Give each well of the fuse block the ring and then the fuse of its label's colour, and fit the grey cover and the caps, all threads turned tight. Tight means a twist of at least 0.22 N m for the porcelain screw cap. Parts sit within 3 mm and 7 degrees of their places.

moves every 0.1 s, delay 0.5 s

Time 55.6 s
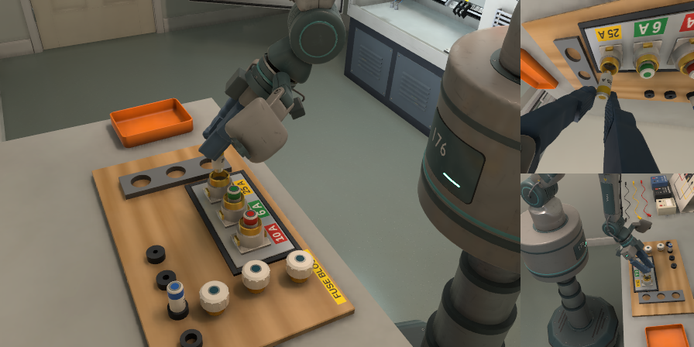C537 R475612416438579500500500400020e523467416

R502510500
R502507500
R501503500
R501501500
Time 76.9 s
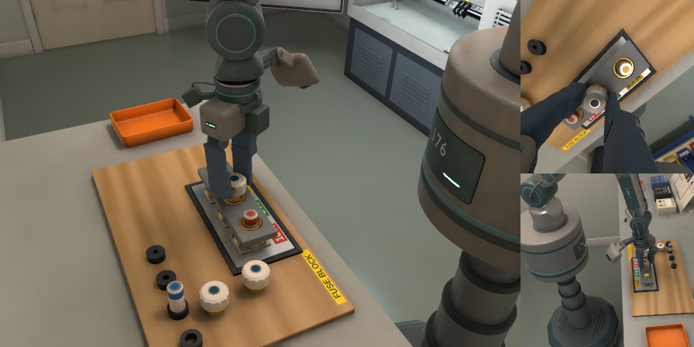C537 R488622408500600500559500581037e522469410

R505501497500527501500
R506501495500542501500
R506501493499551500500
R505501491499556500500
R504501490499557500500
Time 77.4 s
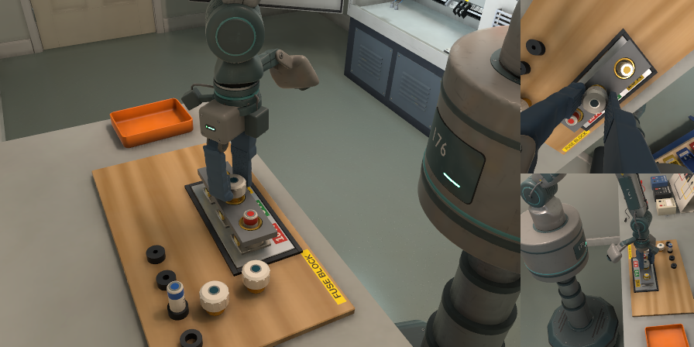C537 R488622408501600501560499580036e522469410

R501501490499557500500
R500501490499557501500
R497501490499557501500
R496501491499557501500
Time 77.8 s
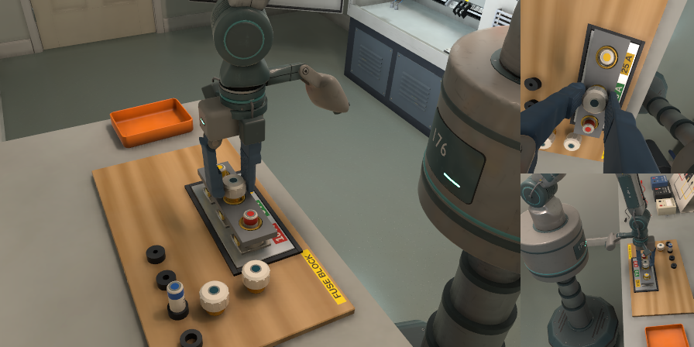C537 R490622406500600501595500530036e522468408

R494501492499557502500
R493501494499557502500
R492501496500557502500
R491501497500556501500
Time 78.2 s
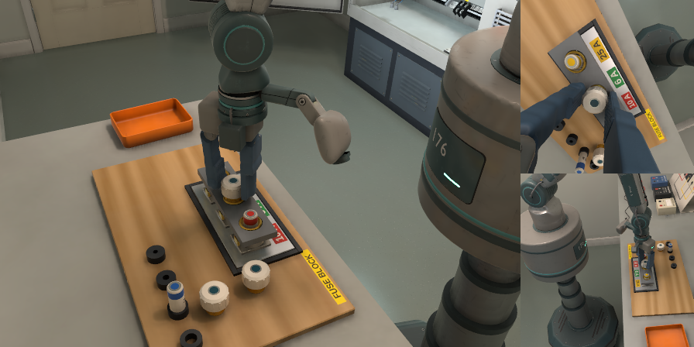C537 R490622402501600501587500451036e522469405

R491501499500557501500
R491501501500557501500
R491501503501557501500
R492501505501557501500
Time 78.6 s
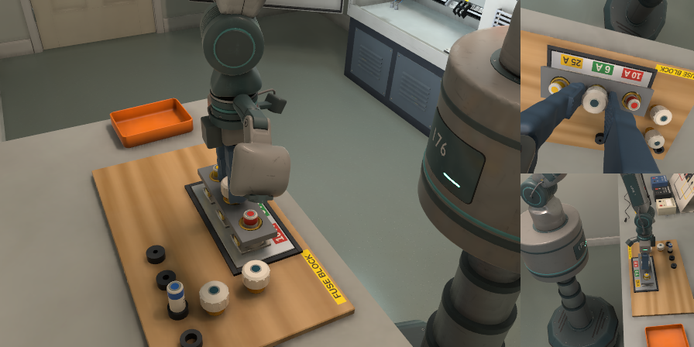C537 R487622400501600500525500403036e522469404

R493501507501557501500
R495501508501557501500
R497501509501557501500
R498501509501557500500
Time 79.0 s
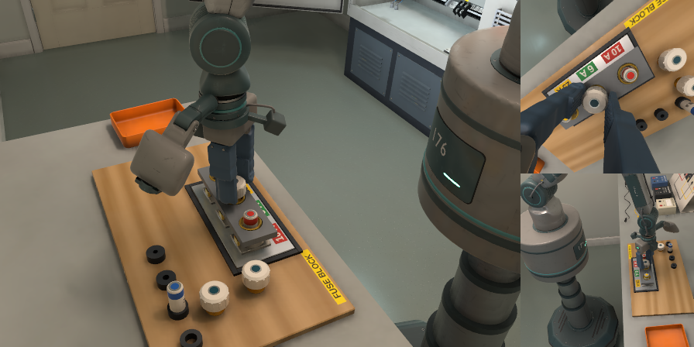C537 R484622400501600499447500415036e521471405

R501501510502557500500
R502501509502555500500
R503501507501545500500
R503501505501533500510
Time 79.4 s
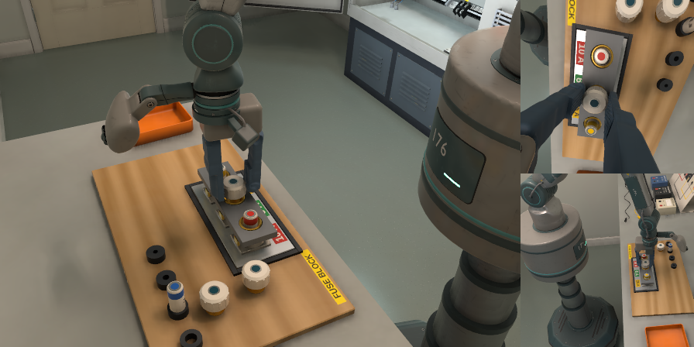C537 R481622403500600499402500480036e520471407

R502500504501518500506
R501500503500505500500
R500499500500488500500
R498498497500474500500
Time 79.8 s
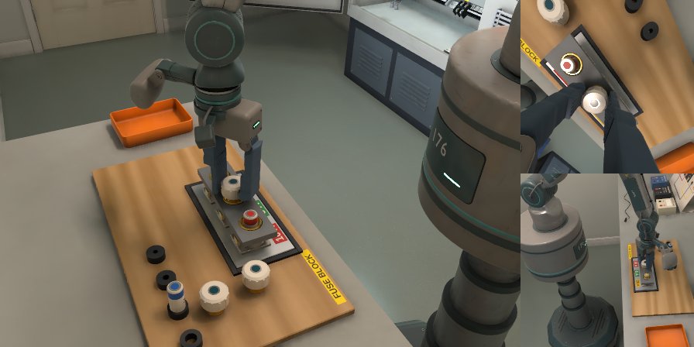C537 R482623407500600500416500555036e520471409

R497499493500459500500
R497499491500450500500
R500499490500445500500
R501498490500444500500
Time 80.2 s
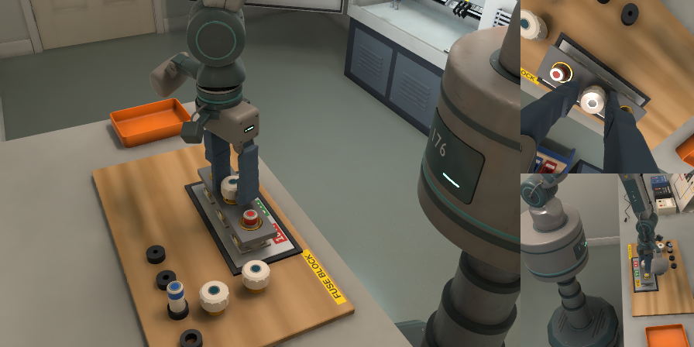C537 R482623408500600500429500571043e520471410

R503498490500443500500
R505499490500443500500
R507499492499443500500
R508499493499444500500
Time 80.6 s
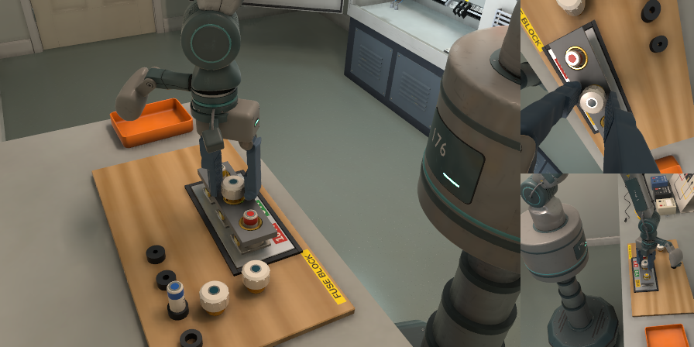C537 R480623405500600500402500518043e519472408

R509498495499444500500
R511499496500444500500
R512499499500444500500
R511499500500443499500
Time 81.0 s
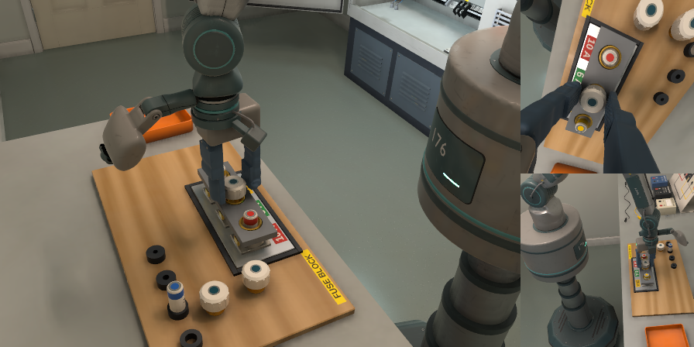C537 R481623401500600501420501440043e520472405

R510499503500443499500
R510499505500444499500
R509499507500444500500
R508499508500444500500
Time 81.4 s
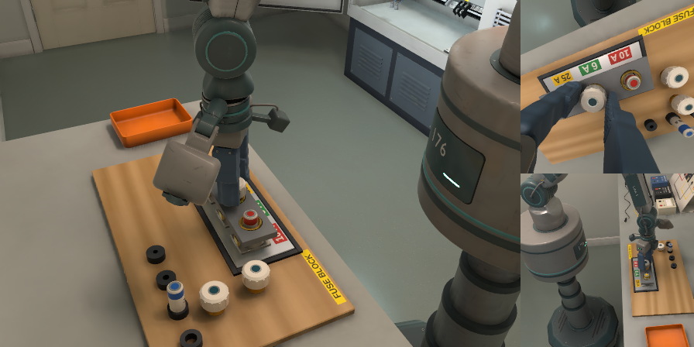C537 R485623399499600500488500401043e521471404

R506499509500443500500
R504499509500443499500
R502499510500444499500
R500499510500444500500
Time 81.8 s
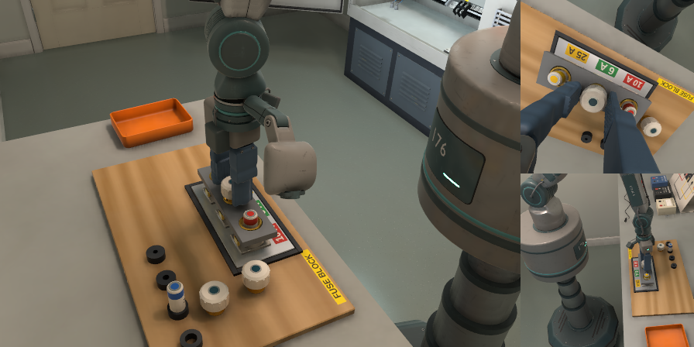C537 R489623400500600500564500423043e522470404

R498499510500443500500
R497499509501445500500
R496499507501455500500
R497498504500468500500
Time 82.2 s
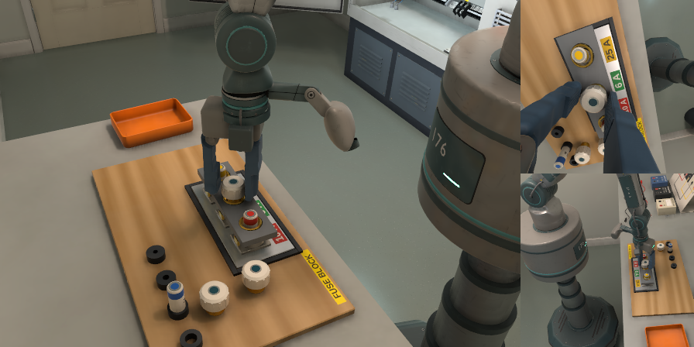C537 R491623404500600500600500494043e522469406

R498498501500483500500
hold
hold
hold
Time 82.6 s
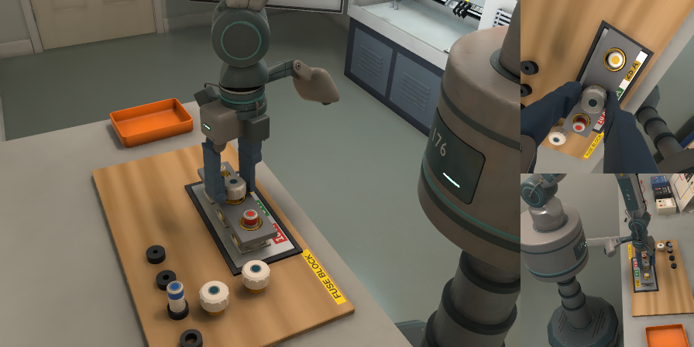C537 R490623408500600500575500566043e521469409

R501499499500501501483
R500499498500502501500
R501499497500513500500
R503499496500526500500
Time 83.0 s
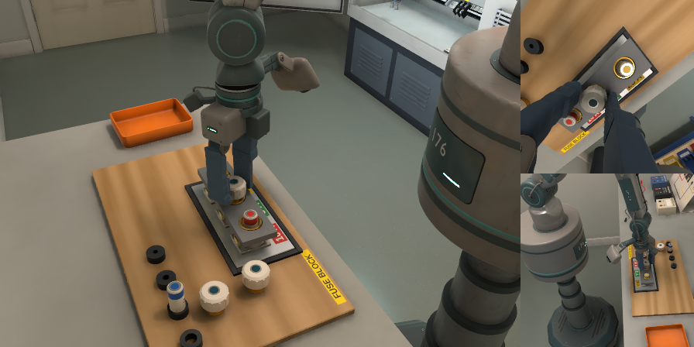C537 R489623408500600500559500581043e521469410

R504499494500540500500
R505499493500551500500
R503499491500556500500
R502499490499557500500
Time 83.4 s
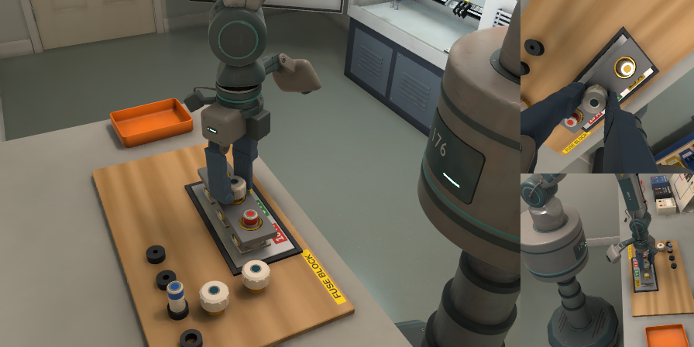C537 R488623408500600500561500579037e521469410

R500499490499557500500
R498499491499557501500
R496499491499556501500
R495499492499556501500
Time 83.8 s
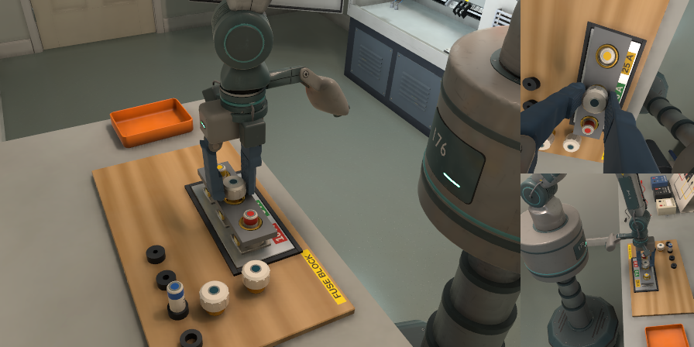C537 R490623406500600501595500530037e522469408

R494499494499556502500
R492499495499556502500
R492499497500556502500
R491499499500556501500
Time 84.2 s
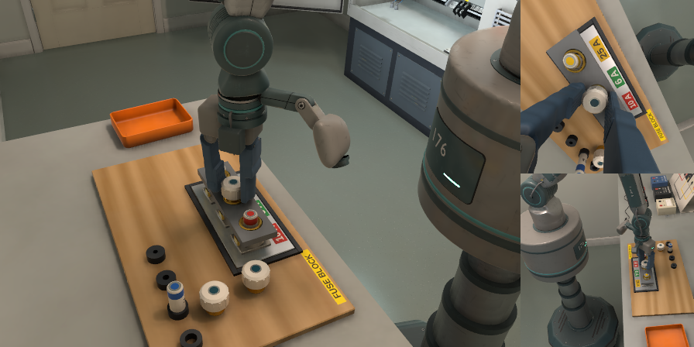C537 R490623402501600501587500451037e522469405

R491499501500557501500
R492499502501556501500
R493499504501556501500
R494499506501556501500
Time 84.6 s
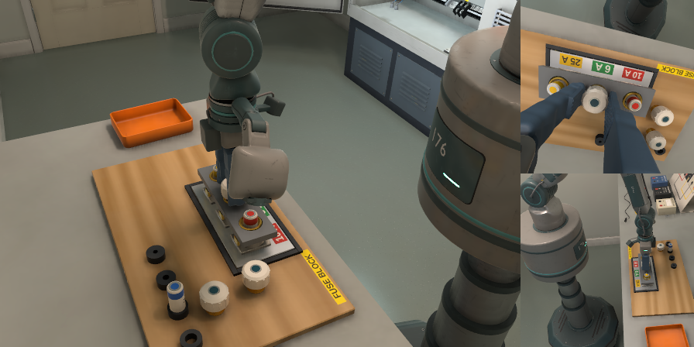C537 R487623400501600500525500403037e521470404

R495499507502556501500
R496499508502556500500
R498499509502556500500
R500499509501557500500
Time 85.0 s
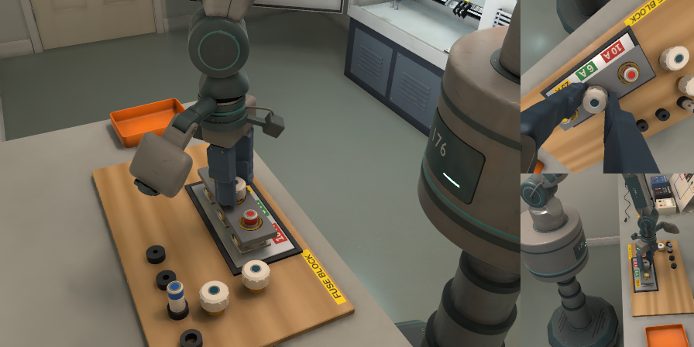C537 R483623400501600499447500415037e520471405

R502499509501557500500
R504499508501554500500
R504499506501544499500
R503499504501532499510
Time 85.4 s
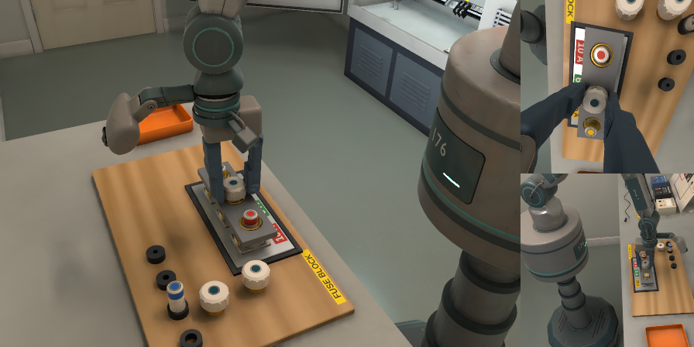C537 R481624403500600499402500481037e519472407

R502499503501517499506
R499499502500504500500
R499499499500488500500
R498499496500474500500
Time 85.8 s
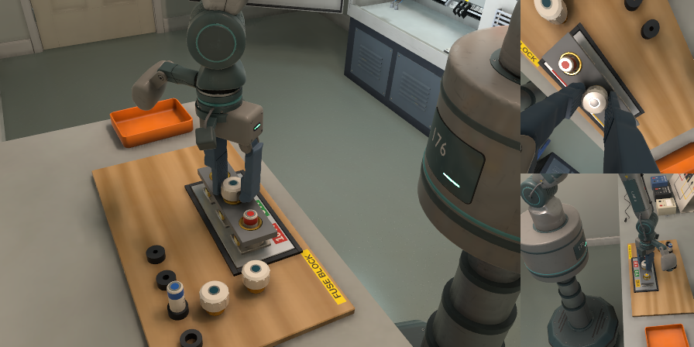C537 R482624407499600499417500556037e519472409

R498499493501459500500
R498499491500449500500
R499498490500444500500
R501499490500444500500
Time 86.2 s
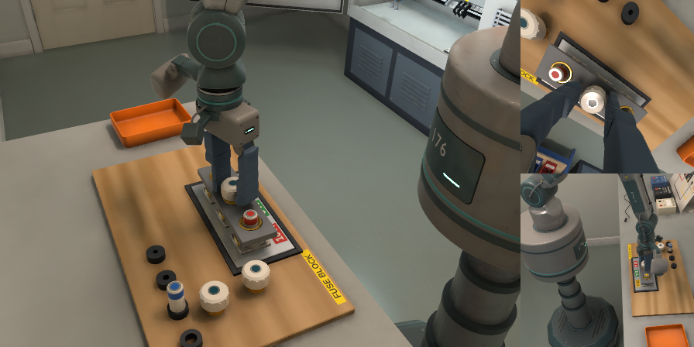C537 R482624408499600500429500571043e519472410

R503499490500444500500
R505499491499444500500
R507498492499443500500
R509499493500443500500
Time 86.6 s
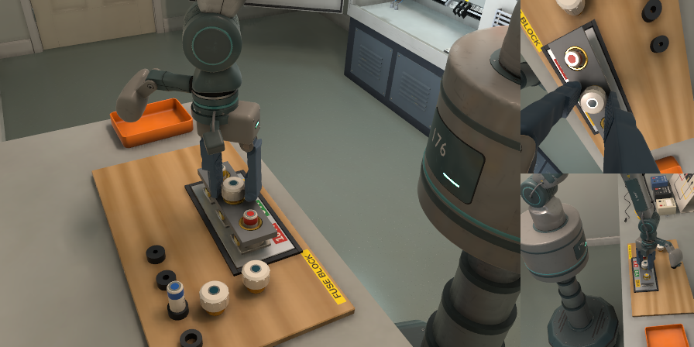C537 R480624405500600500401500517043e519472408

R509499494500444500500
R510499496500444499500
R511499499500444499500
R511499501499443500500
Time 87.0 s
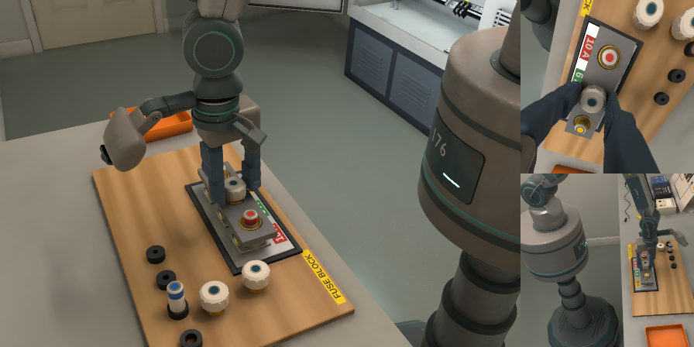C537 R481624401500600500420500441043e519472405

R511499503499444500500
R511499505500444499500
R509499506500444499500
R507498507500443500500
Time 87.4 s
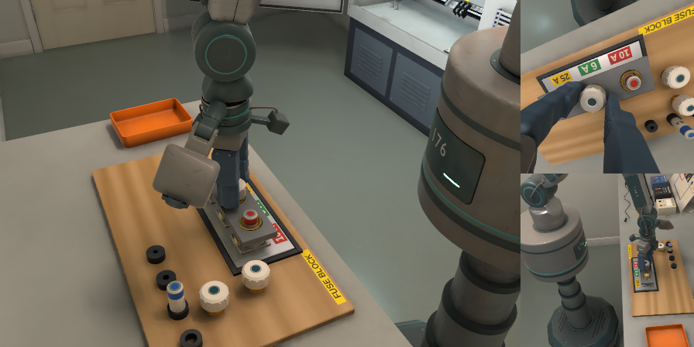C537 R485624399500600501488501401043e520471403

R506498509500443500500
R504499510500443500500
R502499510500444500500
R500499510501444500500
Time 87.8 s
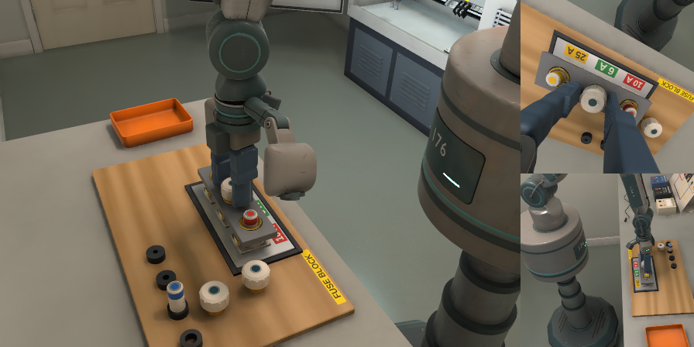C537 R489624400500600500564500423043e521470404

R498499510501443500500
R497499509500445500500
R497499507500455500500
R497499504501468500500
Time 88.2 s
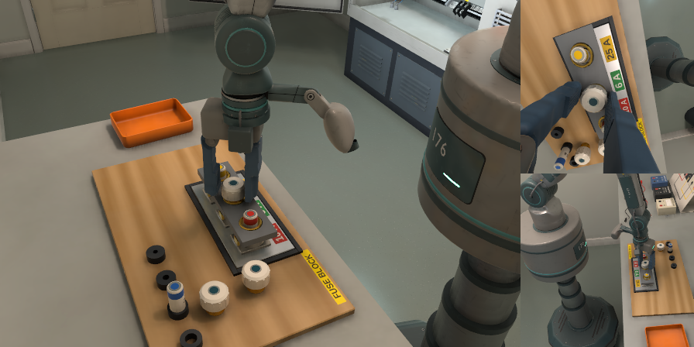C537 R491624404500600499600500493043e522469406

R498499501501483500500
hold
hold
hold
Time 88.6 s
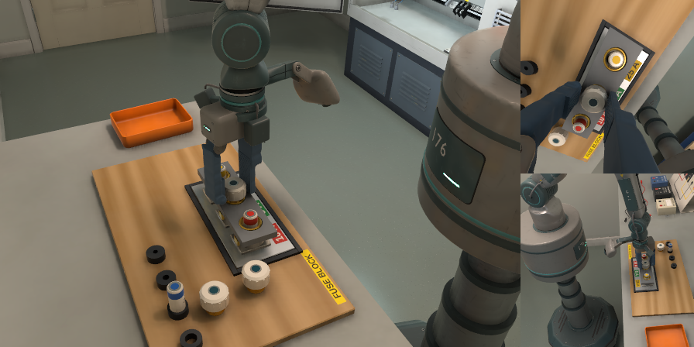C537 R490624408500600499575500566043e521470409

R500498499500500500483
R500498498500502500500
R501499497500513501500
R504499496500526501500
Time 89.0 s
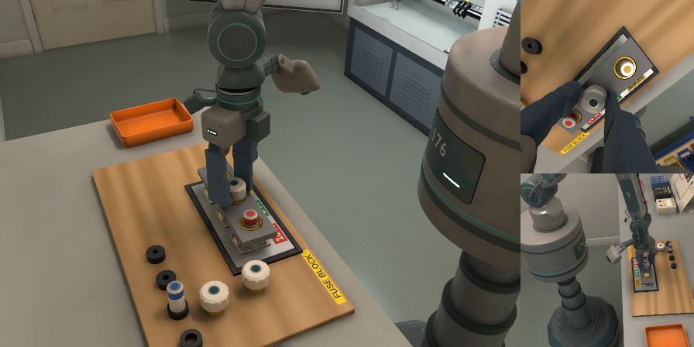C537 R489624408500600500559500581043e521470410

R505499494500540500500
R505499492499551500500
R504499491499556501500
R502499490499557500500
R500499490499557500500
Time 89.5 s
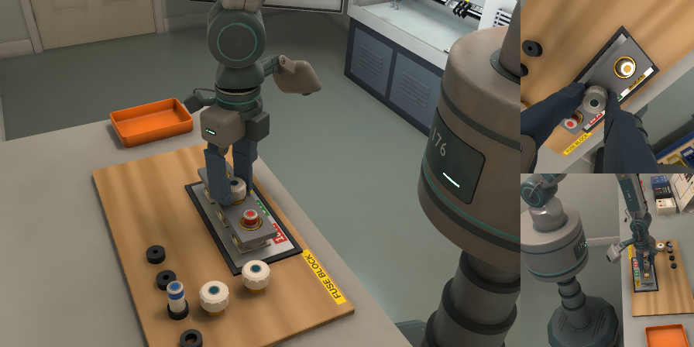C537 R489624408500600500564500576036e521470409

R498499490499557501500
R496499491499557501500
R495499492499557501500
R493500493499557502500
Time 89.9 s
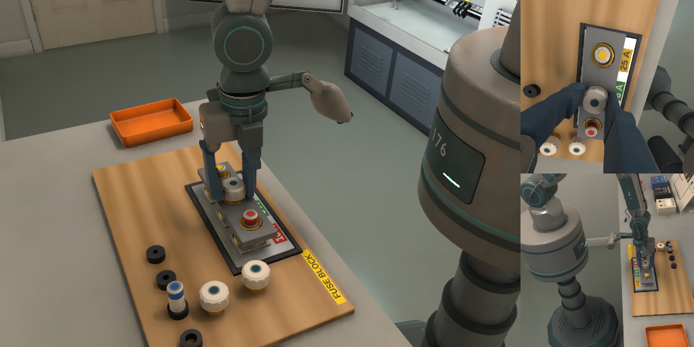C537 R490624405500600501598500520036e521470407

R492499495500557502500
R491499497500556501500
R491499499500556501500
R491500501501556501500
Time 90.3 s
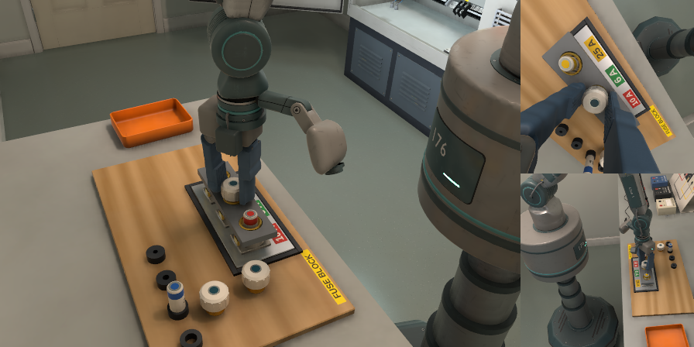C537 R490624402501600501582500443036e521470405

R491500502501556501500
R492500504501556501500
R493499506501556501500
R495499507502557501500
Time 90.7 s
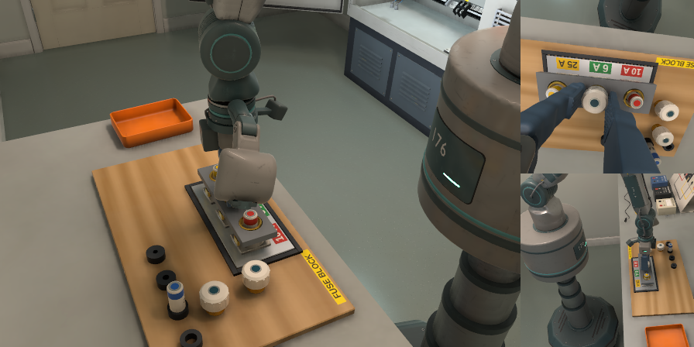C537 R486624400501600500514500401036e520471404

R496499508502557500500
R498499509501556500500
R500499509501556500500
R502499509501556500500
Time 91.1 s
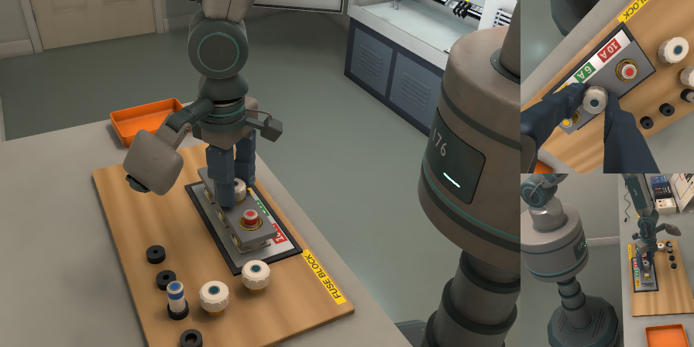C537 R483624401501600499438500421036e520472405

R503499508501555499500
R504499507501545499500
R504499504501532499510
R502499503501517499507
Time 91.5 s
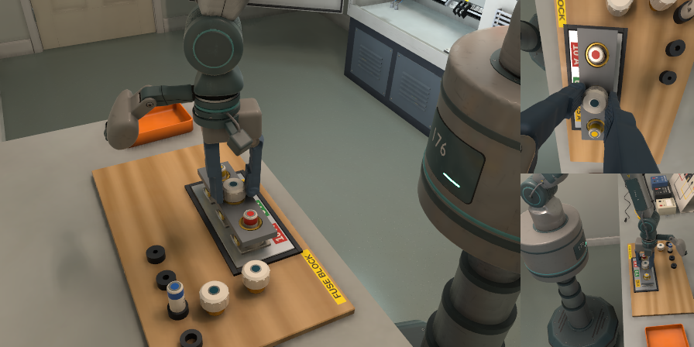C537 R481624404500600499400500491036e519473407

R500499502501504499500
R499499500500488500500
R498499497500473500500
R497499493500459500500
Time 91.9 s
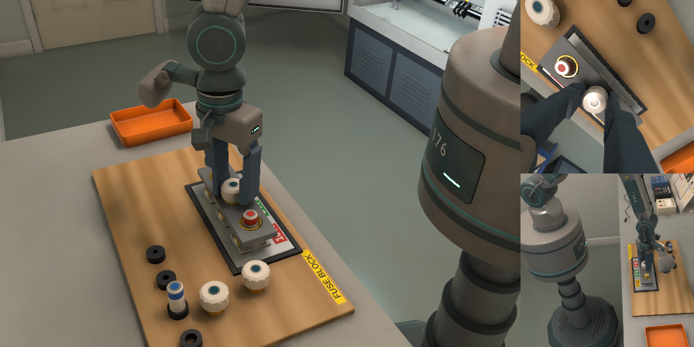C537 R482624407499600499421500561036e519472409

R497499491500449500500
R499499490500444500500
R502499490500443500500
R504499490499444500500
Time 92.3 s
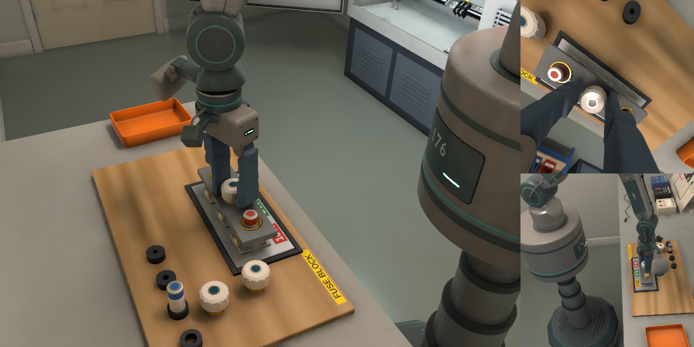C537 R482624408500600500427500568043e519472410

R505499491499444500500
R506499492499444500500
R508498493500443500500
R510498494500443500500
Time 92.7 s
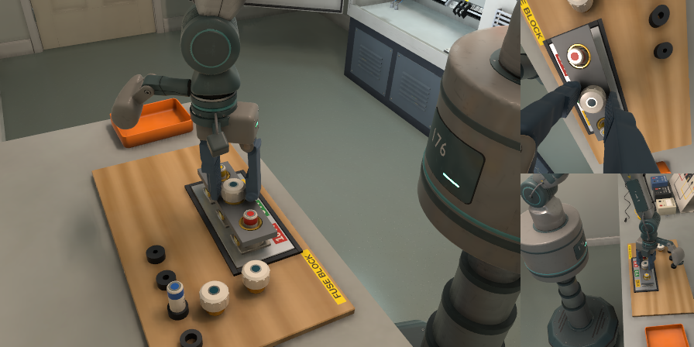C537 R480624405500600500400500507043e519473407

R511499496499444500500
R511499499499444499500
R510499501500444500500
R510499502500444500500
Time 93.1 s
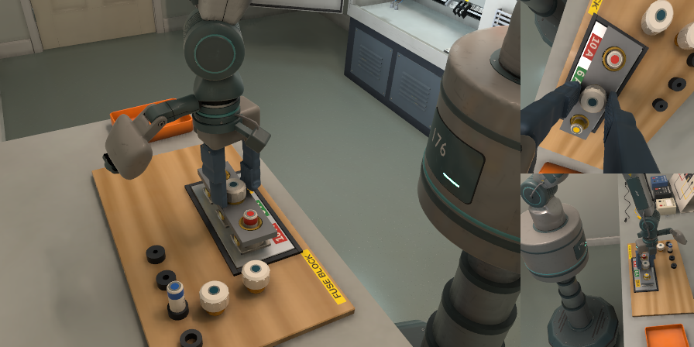C537 R482625401500600500426500433043e519473405

R511499504500443499500
R509498507500443499500
R508499508500444500500
R506499509500444500500
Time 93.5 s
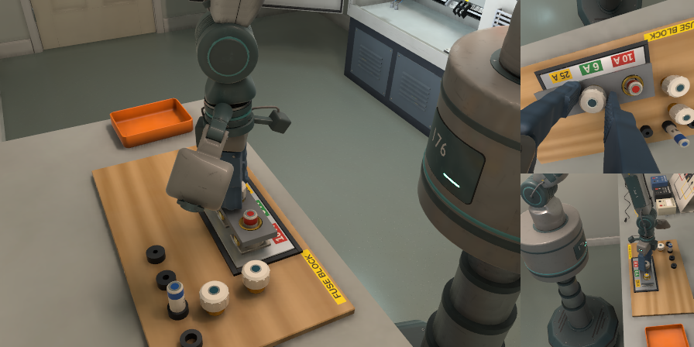C537 R486624399500600500498500400043e520472404

R504499509500443500500
R502499510500443499500
R500499511500444500500
R498499510500444500500
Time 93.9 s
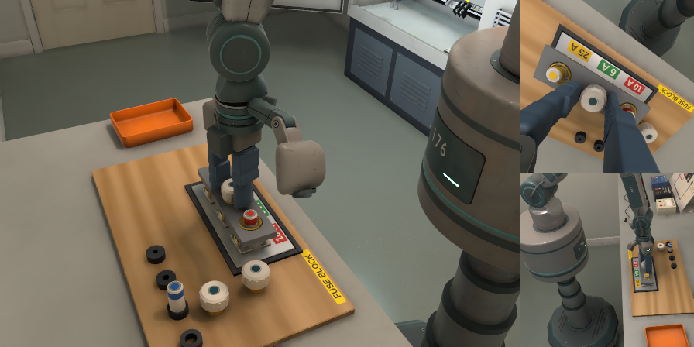C537 R489624401500600500572500430043e521470404

R497499509501445500500
R496499506501455500500
R497499504500468500500
R499498502500483500500
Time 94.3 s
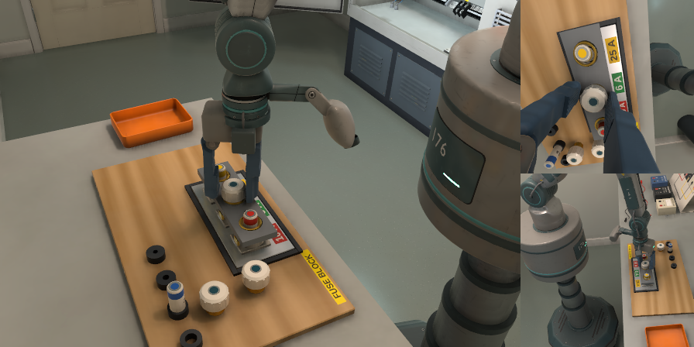C537 R491624404500600500600500504043e521470407

hold
hold
hold
R500499498500500501483
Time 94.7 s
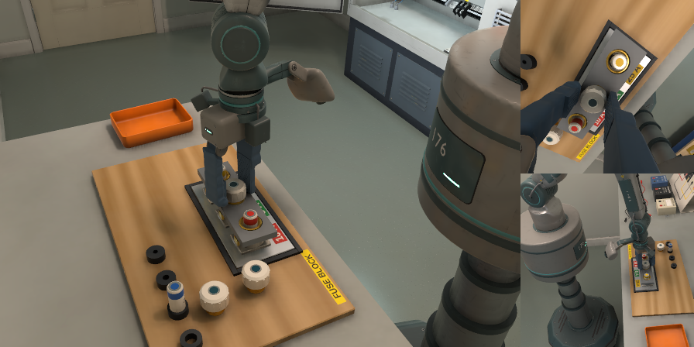C537 R489625408500600500571500571043e521470410

R499499498500502501500
R501499497500513500500
R503499497500526500500
R505499494500541500500
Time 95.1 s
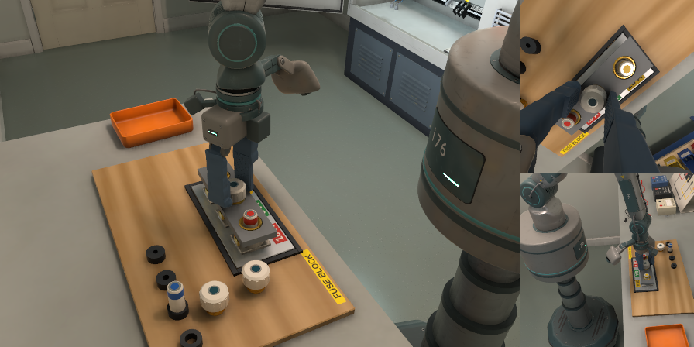C537 R489624409500600500559500581043e521470410

R505499492500552500500
R504499491500558500500
R502499490500558500500
R500499490499558500500
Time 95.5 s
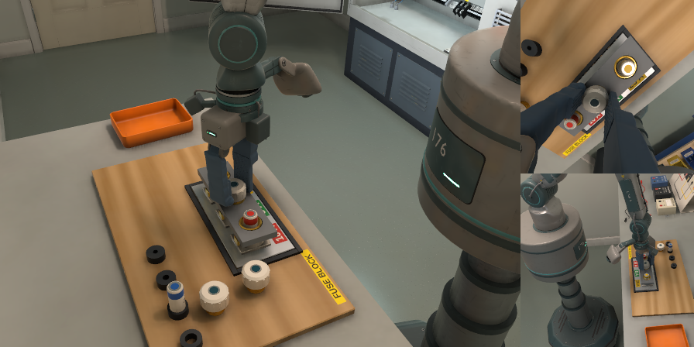C537 R489624408500600500568500573036e521470409

R498499491499558500500
R496499491499558501500
R495499492499558501500
R493499494499558501500
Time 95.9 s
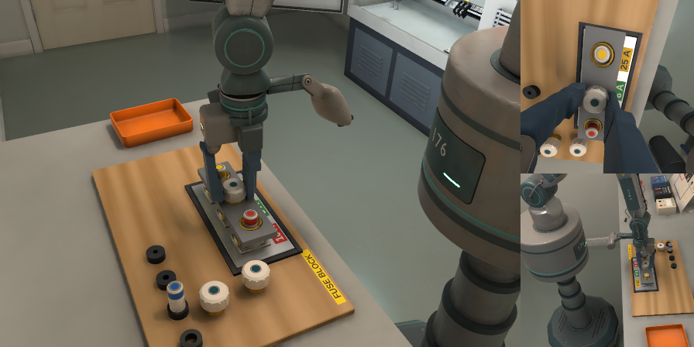C537 R490624405500600501600500508036e521470407

R492499495500558501500
R492499497500558501500
R491499499500558501500
R491500501501558501500
